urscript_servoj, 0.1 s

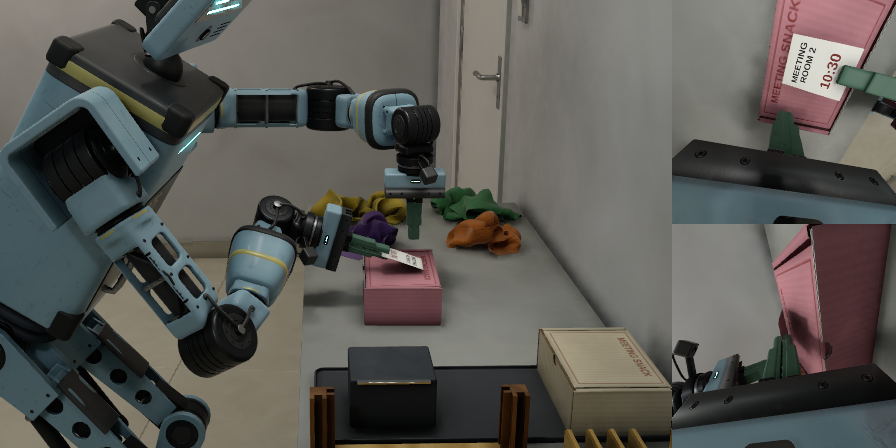R joints 65 7 -69 114 -34 -88 153, 516 34 104, 96 6 -28, -28 -1 -96, 0. L joints 118 23 -85 83 87 -93 -27, 574 107 118, 0 0 -100, -100 -6 0, 0. Torso joints 344. Base. Camera 553 -1576 662, -7 95 -30, 100 7 0
servoj([1.1267, 0.1147, -1.2107, 1.9887, -0.5905, -1.5429, 2.6700]) # right
rq_move(254) # right
servoj([2.0679, 0.4049, -1.4900, 1.4491, 1.5141, -1.6239, -0.4660]) # left
rq_move(255) # left
set_torso([0.344])
set_base([0.000, 0.000, 0.0000])

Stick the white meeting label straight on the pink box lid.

servoj([1.0982, 0.1247, -1.2252, 1.9776, -0.6201, -1.5213, 2.6933]) # right
servoj([2.0628, 0.2908, -1.4820, 1.3840, 1.5019, -1.6285, -0.4247]) # left
rq_move(254) # left
set_base([0.000, 0.000, 0.0001])
